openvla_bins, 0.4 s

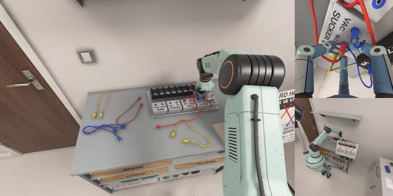R 368 -11 817, 30 64 71, -14 -71 69, 32, tips 0 -27 146, 19 11 145, -21 12 146. Base. Camera 1523, 0 -68 -74

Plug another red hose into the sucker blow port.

128 104 101 128 121 137 107 128 124 128 131 130 128 129 127 129 128 128 128
